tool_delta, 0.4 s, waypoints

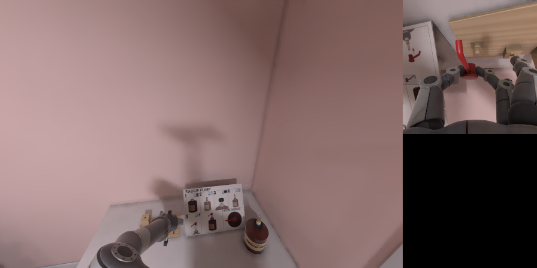R -181 881 600, 8 74 67, -99 0 11, 19, tips 0 -22 175, 30 96 175, 0 20 177, -30 97 175. Base. Camera 979, 0 39 92, 100 0 0

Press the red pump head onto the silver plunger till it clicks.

R498414456505502505485t500520492i500499500m500469486r500498501
